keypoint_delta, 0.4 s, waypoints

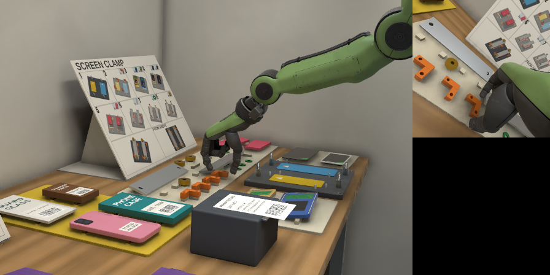R 47 311 1173, 5 99 12, -92 0 38, 27, tips 15 18 125, 15 75 125, 6 43 74, -10 40 66. Base. Camera 345, 1 20 98, 100 -4 0

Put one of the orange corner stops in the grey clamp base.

R501506501496499502504499498t500504500i500497500m501500500
